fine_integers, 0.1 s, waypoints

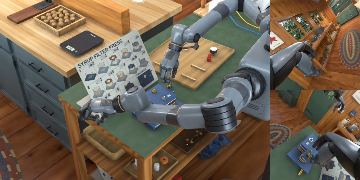R 486 14 163, -1 0 -100, 3 100 0, 34, tips 17 21 123, 26 72 125, 6 72 125, -13 41 67. L 541 506 266, 36 24 -90, -78 -45 -44, 46, tips 17 -15 124, 26 -78 125, 6 -78 125, -13 -40 67. Base. Camera -220 1238 1294, 46 -61 -65, -81 -58 -3
48592,1405,16305,-424,-31354,-73,3423,1697,2115,12331,2580,7198,12482,560,7178,12459,-1313,4059,6704,54139,50616,26614,-23620,13542,-2800,4641,1684,-1507,12392,2637,-7790,12453,560,-7805,12459,-1309,-4003,6668,0,0,0

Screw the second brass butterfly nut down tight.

48532,1407,16115,3148,-31184,39,3476,1706,2093,12371,2577,7105,12443,560,7094,12424,-1314,4008,6672,54151,50653,26603,-23621,13549,-2794,4645,1655,-1413,12308,2602,-7774,12450,560,-7904,12458,-1327,-4041,6631,9,-2,-4
